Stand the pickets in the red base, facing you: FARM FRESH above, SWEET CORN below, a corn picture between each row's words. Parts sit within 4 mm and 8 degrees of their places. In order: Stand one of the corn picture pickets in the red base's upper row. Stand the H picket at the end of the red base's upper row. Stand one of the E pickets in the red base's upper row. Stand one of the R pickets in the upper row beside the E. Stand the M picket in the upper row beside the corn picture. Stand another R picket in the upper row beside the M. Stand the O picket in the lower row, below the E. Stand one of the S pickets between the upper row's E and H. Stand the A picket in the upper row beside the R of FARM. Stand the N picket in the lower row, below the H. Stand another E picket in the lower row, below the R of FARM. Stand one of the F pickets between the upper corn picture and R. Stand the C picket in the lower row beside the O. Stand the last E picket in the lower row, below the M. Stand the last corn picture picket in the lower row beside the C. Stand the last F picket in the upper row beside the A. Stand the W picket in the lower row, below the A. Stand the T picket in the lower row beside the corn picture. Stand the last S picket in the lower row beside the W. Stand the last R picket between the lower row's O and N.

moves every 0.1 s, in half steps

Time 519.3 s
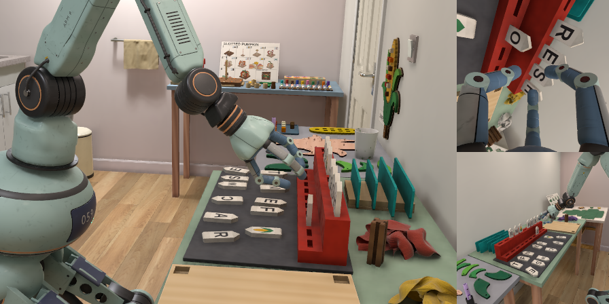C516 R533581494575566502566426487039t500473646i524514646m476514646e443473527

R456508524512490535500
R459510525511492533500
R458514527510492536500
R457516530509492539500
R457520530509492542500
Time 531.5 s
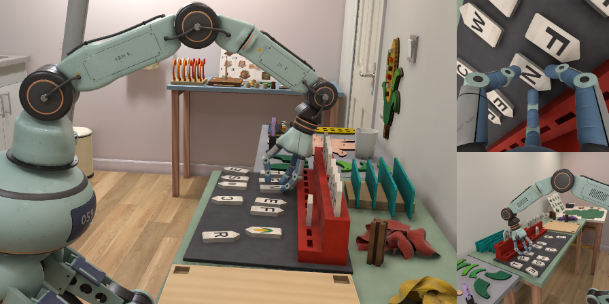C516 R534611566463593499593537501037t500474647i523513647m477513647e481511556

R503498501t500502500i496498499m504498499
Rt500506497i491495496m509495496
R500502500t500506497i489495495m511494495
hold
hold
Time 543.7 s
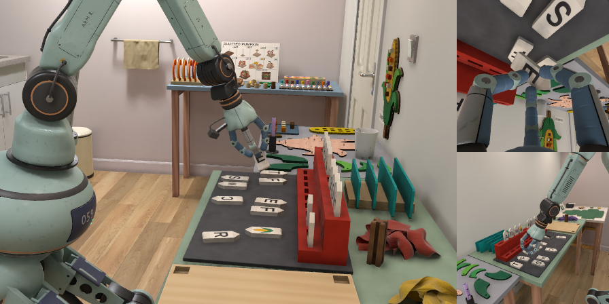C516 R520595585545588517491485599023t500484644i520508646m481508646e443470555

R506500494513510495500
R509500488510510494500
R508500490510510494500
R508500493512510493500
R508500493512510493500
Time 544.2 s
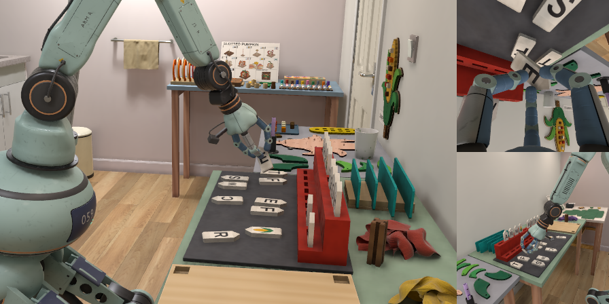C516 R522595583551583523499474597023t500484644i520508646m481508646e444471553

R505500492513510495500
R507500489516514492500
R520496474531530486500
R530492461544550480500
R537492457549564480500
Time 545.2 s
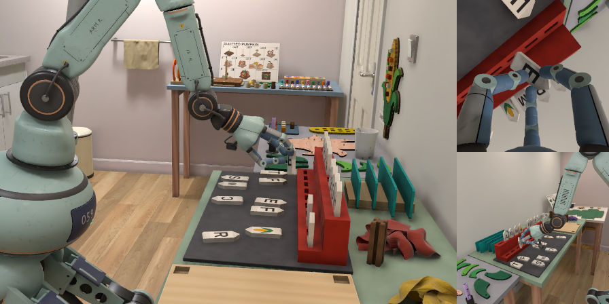C516 R538593567585553506549418529022t500484644i520508646m481508646e455478554

R534504479539552491500
R530506484528540492500
R524508490516524495500
R517508494505510497500
R510506497
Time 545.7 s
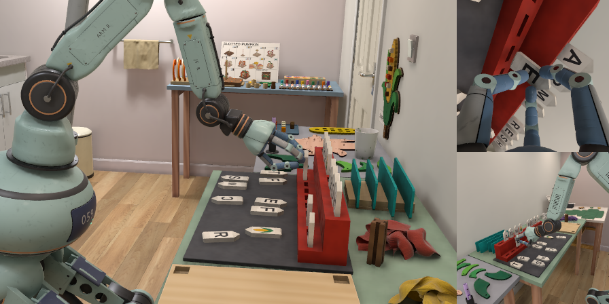C516 R546595562587548489548412494022t500484644i520508646m481508646e461483557

R504502500500500500500
hold
hold
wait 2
R500504500501500502500
R500508500
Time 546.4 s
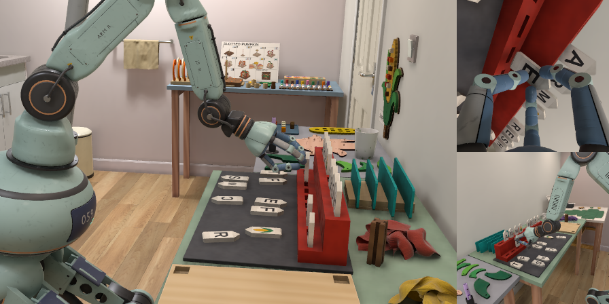C516 R546595562587549489548413494022t500484644i520508646m481508646e461484557

R502510499501500502500
R502512499501500502500
R500512500
R500512500
R500510500
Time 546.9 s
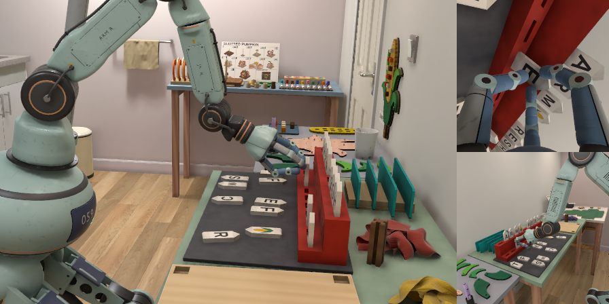C516 R546599562586549490549413493022t500484644i520508646m481508646e463486557

R500510500
R500512500
R500512500
hold
hold
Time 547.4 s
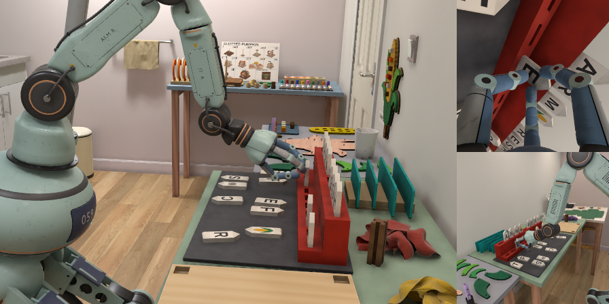C516 R546601562586549490549413493023t500484644i520508646m481508646e465488558

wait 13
Ri492499497m508499497
R498500501t500496501i495501498m504501498
R497498499t500491502i501504500m499504500
R496496500t500489502i504506500m496506500
R487490501i505505501m496505501
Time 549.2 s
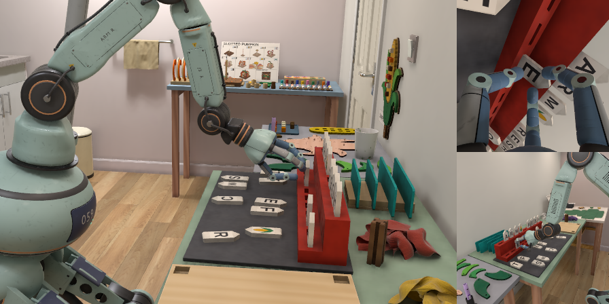C516 R545600562586549490549413493033t500475646i521512646m479512646e464487558

R473484498501500502500i504503501
R461478481504498511500
R453472465507496524500m499500500
R463480457510494536500
R479492457512492547500
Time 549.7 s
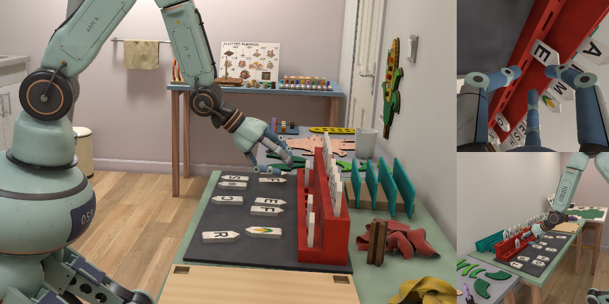C516 R535595555575566496566425490039t500473646i524514647m476514647e453476551

R489494458511494554500
R491490458508494556500
R491490461506494557500
R491494461507496559500
R490496457506498561500
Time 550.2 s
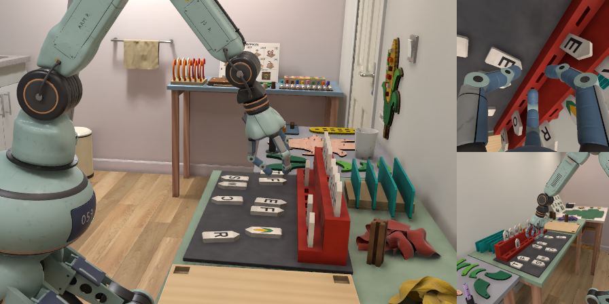C516 R531594545532595505595469490039t500473646i524514647m476514647e448473545

R490498457503496563500
R492510451500498566500
R496520446498498567500
R495524449498498567500
R493526457499500561500
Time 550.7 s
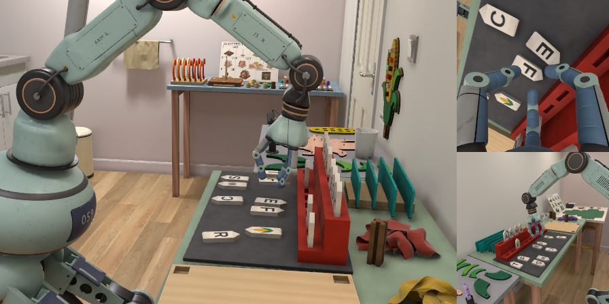C516 R528597531472596506596529492039t500473646i524514647m476514647e468491539

R494528471498500548500
R495530480498500536500
R497528490499500522500
R500524496
R500514500
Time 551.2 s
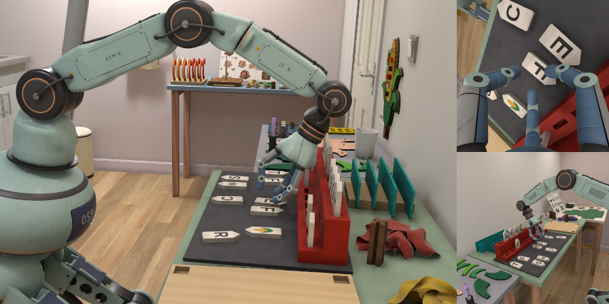C516 R527603527451587505587549492039t500473646i524514647m476514647e480510536

hold
hold
hold
R503516501
R503532501
R501532502
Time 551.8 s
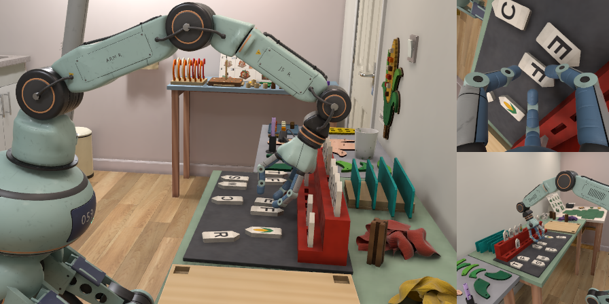C516 R527607527451587505587549492039t500473646i524514647m476514647e481512536

R500520500
R500512500
R500510500
hold
hold
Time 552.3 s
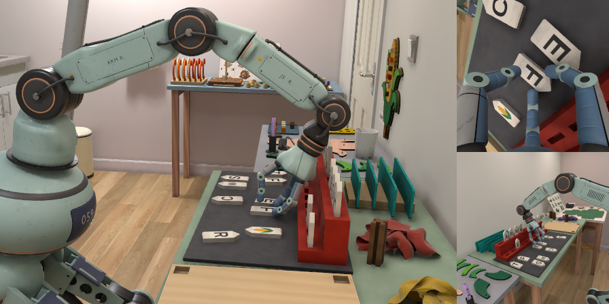C516 R527610528451587505587549492039t500473646i524514647m476514647e482514536

hold
R502500499t500511500i490494500m510494500
R504498500t500502500i496498499m504498499
Rt500506498i491495497m509495497
Rt500506498i490495496m510495496
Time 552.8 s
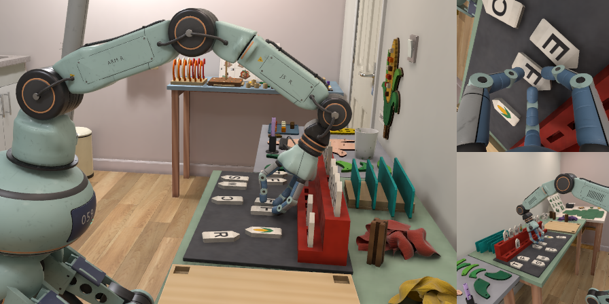C516 R528610528451587505587549492027t500479645i520510646m481510646e482515536

Rt500507498
hold
hold
hold
hold
R500490500
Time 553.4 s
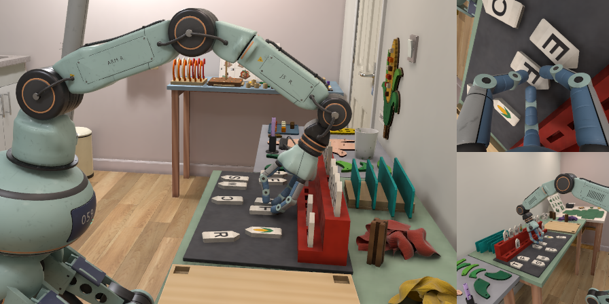C516 R528610528451587505587549492022t500484644i520508647m481507646e482515536

R500478500499500498500
R500460500498500492500
R504444500496500481500
R515438498495500464500
R524438497493500446500
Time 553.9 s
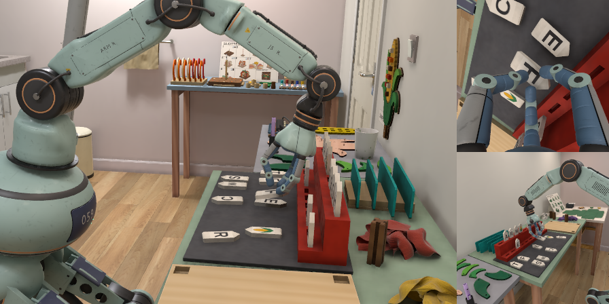C516 R531598527470595502595530490022t500484644i520508647m481507646e474500537

R526436496490502433500
R526434496489502427500
R526446496488500426500
R528458497490498425500
R527472498491498426500
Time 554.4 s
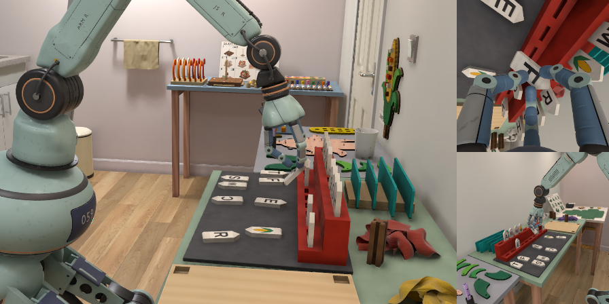C516 R540583526537593492592462490022t500485644i520508647m481507646e449474541

R522484498492498432500
R521486499492498432500
R517482497493498434500
R525484495496498442500
R537490496498498450500
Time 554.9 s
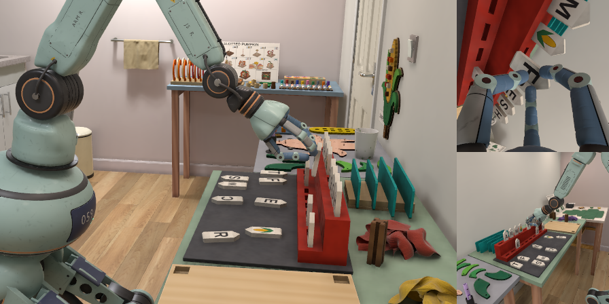C516 R547578525582556489556417494022t500485644i520508647m481507646e445471541

R539500495498498466500
R532508495
R520508498500500496500
hold
R500500500499500498500
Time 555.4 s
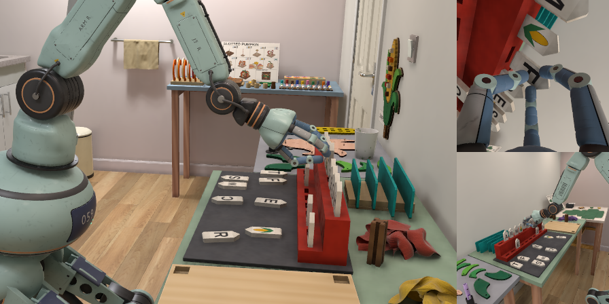C516 R553579524588547489546411495022t500485644i520508647m481507646e452476539

hold
hold
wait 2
R502504499501498502500
R503508498503498505500
R503510498503498505500
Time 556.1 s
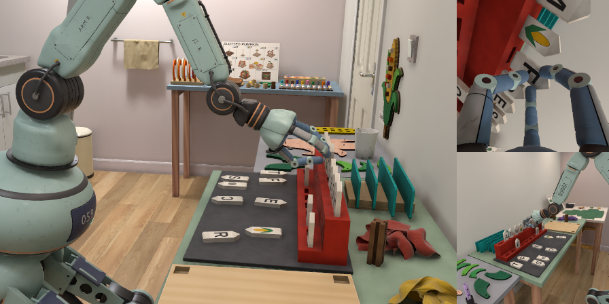C516 R553580524587548490548412495022t500485644i520508647m481507646e452476539

R503510501
R501512502
R500512500
R500512500
R500512500
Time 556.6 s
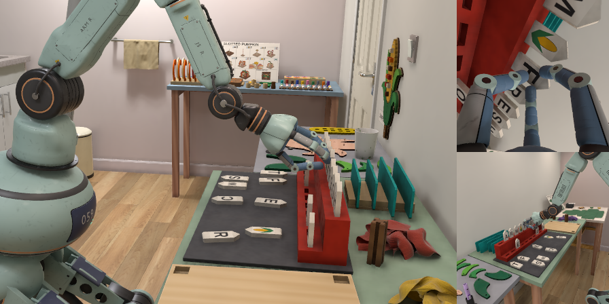C516 R554583524587549491548413495022t500485644i520508647m481507646e454478539

R500510500
R500508500
hold
hold
R500502500
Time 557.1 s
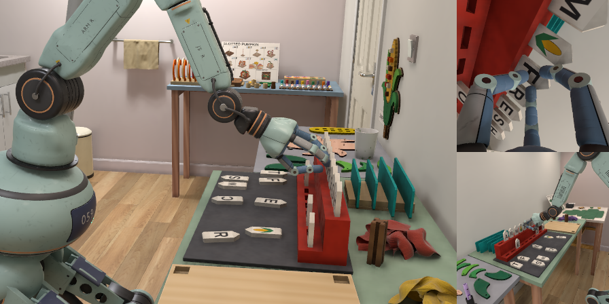C516 R554584524587549491548413495022t500485644i520508647m481507646e455479538

hold
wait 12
R500500500t500499501i492498497m508499497
R498500501t500495501i497501498m503502498
R497500499t500490502i502505500m497505500
R496498500t500490502i504506500m496506500
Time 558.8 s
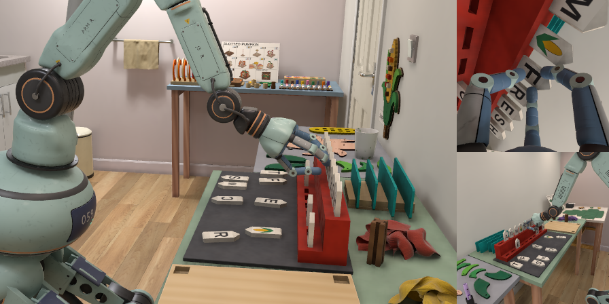C516 R553584524587549491548413495029t500478646i520511646m480510646e455479538

R485490502500502500500i505505500m495505500
R471484506504506500500i503502500
R450484514517520501500m499501500
R435490520532536502500t500499500
R434496523545552501500
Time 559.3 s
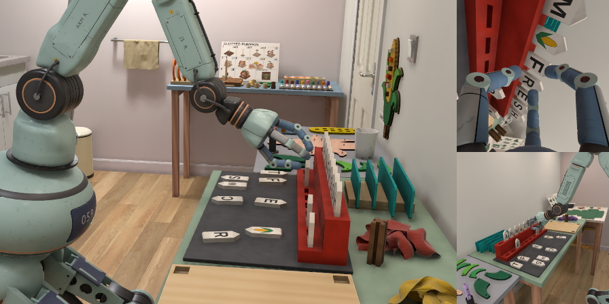C516 R541581527584552482545416471039t500473647i524514646m476514646e448473542

R441504519554562500500
R446508518558568500500
R447510520560570499500
R444514524558568500500
R443520525557568501500
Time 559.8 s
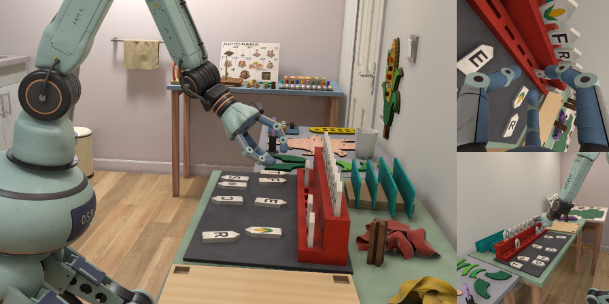C516 R525584532566566465506449414039t500473647i524514646m476514646e440468548

R444522524558568503500
R446522523558566503500
R452514517557564501500
R456512512558564500500
R458520511561560501500
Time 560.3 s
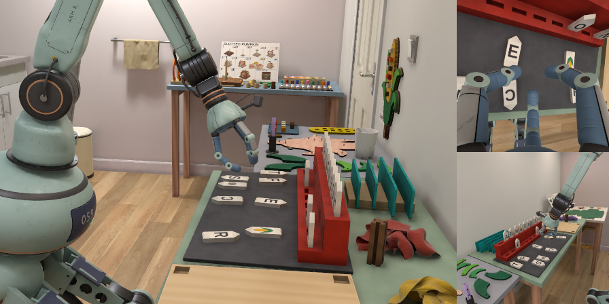C516 R511589538546585472450499413039t500473647i524514646m476514646e433465548

R458530511567554502500
R461536512569548498500
R463536513570546493500
R469530511566548489500
R476524507557552489500
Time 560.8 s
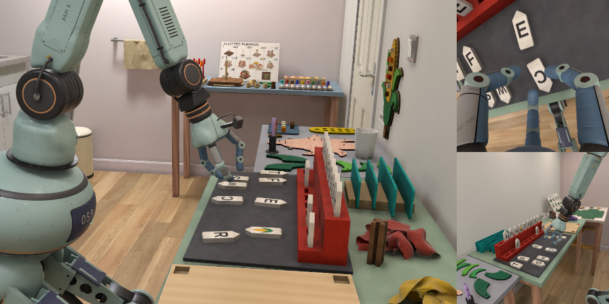C516 R501597542546588507420545460039t500472647i524514646m476514646e432464544

R481524507537552499500
R482528509518542510500
R488526507506524510500
R497518502500508504500
R498510501
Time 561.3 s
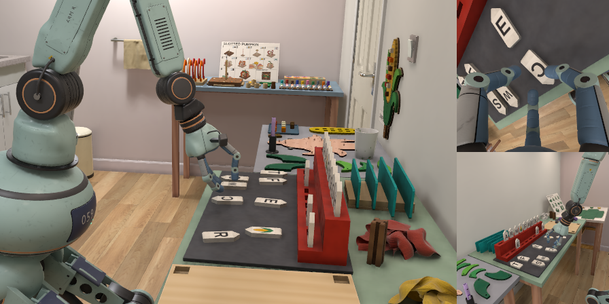C516 R498603543544589506411545488039t500472647i524514646m477514646e436467543

hold
hold
hold
R503518501
R503532501498502501500
R503530501
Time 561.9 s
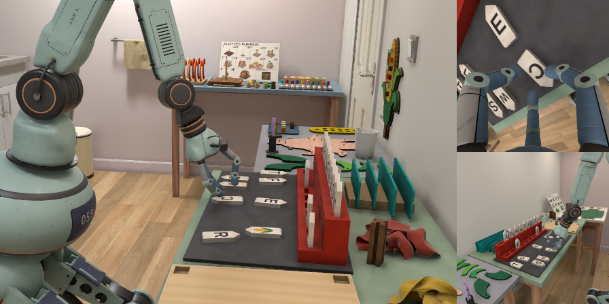C516 R498607543544590506411544488039t500472647i524514646m477514646e441469543

R500520500
R500512500
R500508500
hold
hold
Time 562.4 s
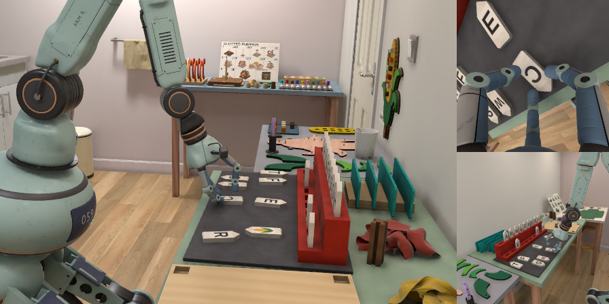C516 R499610544544590505411544488039t500472647i524514646m477514646e445471543

hold
R497500499t500512500i490494500m509494500
hold
Rt500502499i498499499m502499499
R500500500t500505498i491496497m509496497
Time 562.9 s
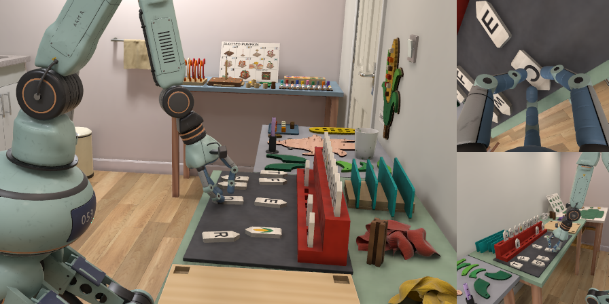C516 R498610543544590505411544488026t500481646i520510647m480510647e444471543

R500500500t500505498i490496496m510496496
Rt500506498
hold
Ri490497496
hold
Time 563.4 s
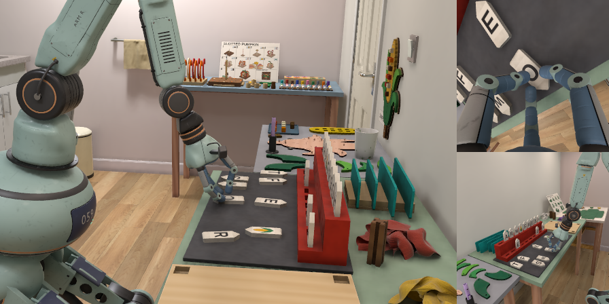C516 R498610543544590505411544488021t500487644i520508647m481507646e444471543

hold
R500492500
R503480501501498497500
R509470495499488494500
R516464481495476491500
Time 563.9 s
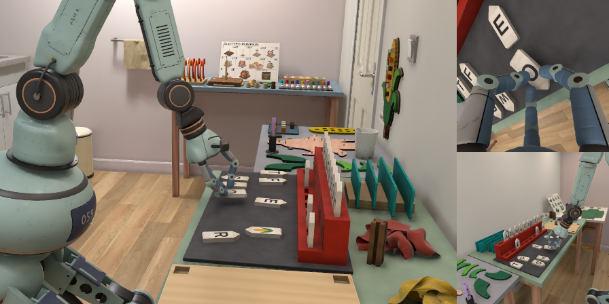C516 R500605543546588507413547482020t500487644i520507647m481507646e441469543

R525466476483460491500
R532468476468440493500
R532476479453434503500
R524488478443442513500
R524488478433452517500
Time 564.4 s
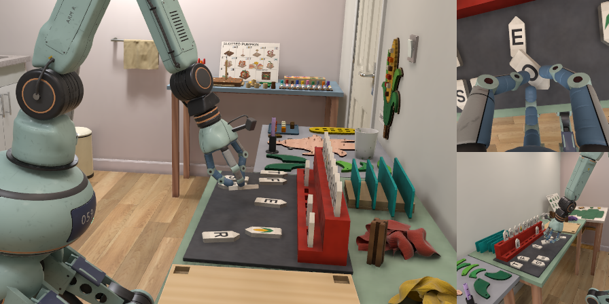C516 R507600536540591496437525426020t500487644i520507647m481507646e437467543

R534480475426458512500
R542474473423456504500
R545478473427450502500
R543488474433442501500
R539500472437436503500
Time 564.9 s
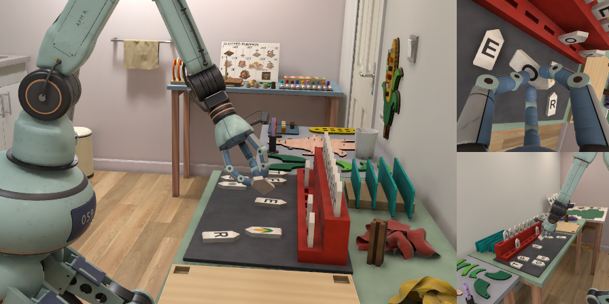C516 R518594527550576459480464409020t500487644i520507647m481507646e443470548

R537504468439434504500
R540500466439432504500
R542496465438430502500
R540496466438430502500
R538498470440430501500
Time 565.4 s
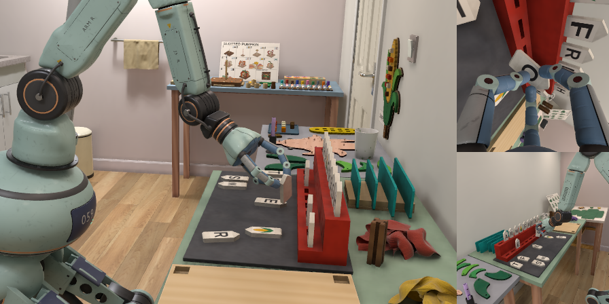C516 R530593518575554462531421448020t500487644i520507647m481507646e453476544

R536502474440430501500
R533506478446436500500
R533508480454444497500
R528510485468460498500
R523510488483478499500
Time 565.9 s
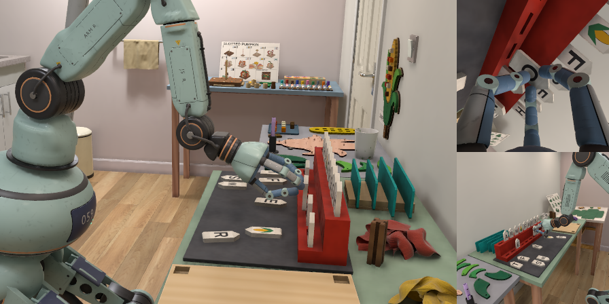C516 R539595513589542484543410503020t500487644i520507647m481507646e460484533

R516508495
R506504499499498498500
hold
hold
hold
hold
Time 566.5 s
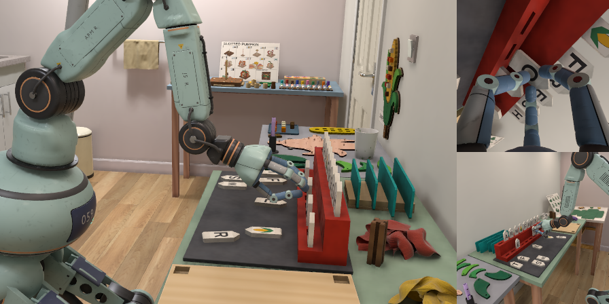C516 R541596513590541485542410505020t500487644i520507647m481507646e462486531

R502504499505500501500
R502508499508500502500
R502510499
R500510500
R500512500
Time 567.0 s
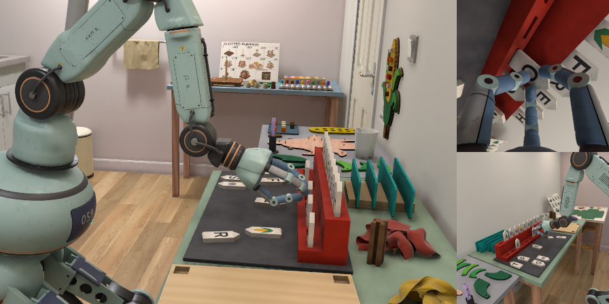C516 R541598513590543487543410502020t500487644i520507647m481507646e463487531

R500512500
R500512500
R500510500
R500510500
hold
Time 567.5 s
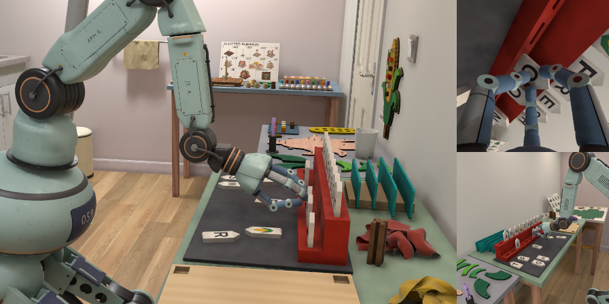C516 R541601513590542486543410502020t500487644i519507647m481507647e465489530

hold
hold
hold
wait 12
R498500501t500496501i495501498m505501498
Rt500489502i501504499m499504499
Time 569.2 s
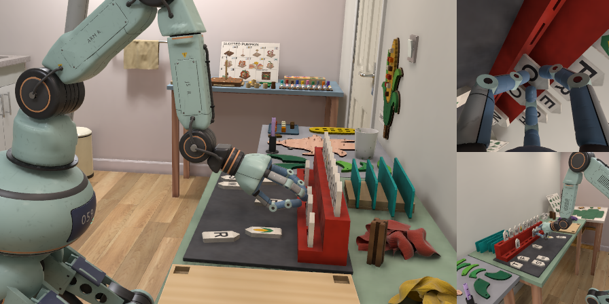C516 R541601513589543486543410502022t500485645i520507647m481508646e465490530

R496498500t500487502i504506500m496506500
R485492502i505506500m495506500
R475484508501502502500
R464478522504502514500i502502500m498501500
R462474534507502526500
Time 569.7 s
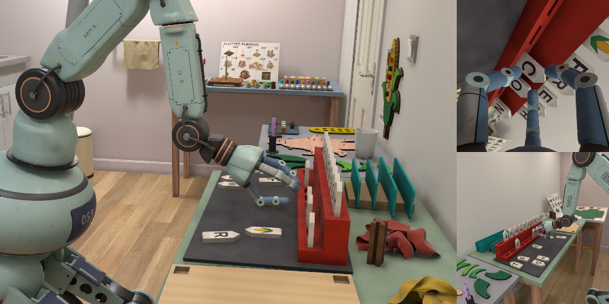C516 R535598515587547486547412501039t500473646i524514647m476514646e460484532

R471478541511504538500
R484488540513504548500
R496494535513504553500
R501496529512504556500
R503494524511504557500
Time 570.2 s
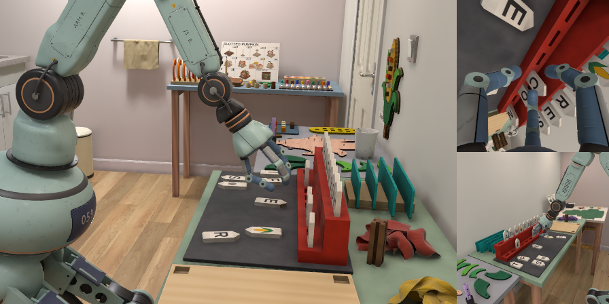C516 R531595526555583491582444489039t500473646i524514647m476514646e446472540

R500492523509504558500
R499492529512504558500
R500494531513504560500
R504506530512506563500
R508520533513506564500
